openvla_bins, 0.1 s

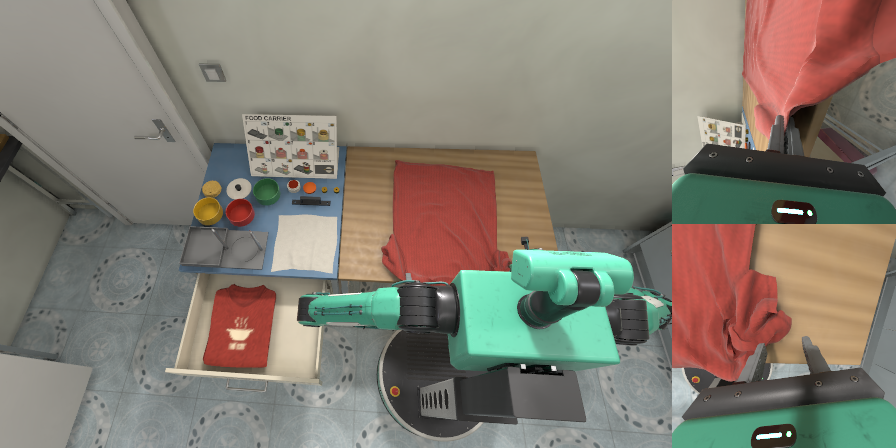R 727 184 1427, 21 26 94, 94 -30 -12, 52. L 292 215 1462, 7 -61 79, 2 79 61, 3. Base. Camera 1625, -5 -45 -89

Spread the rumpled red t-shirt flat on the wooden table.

128 125 130 123 127 138 121 128 128 128 128 128 128 0 128 128 128
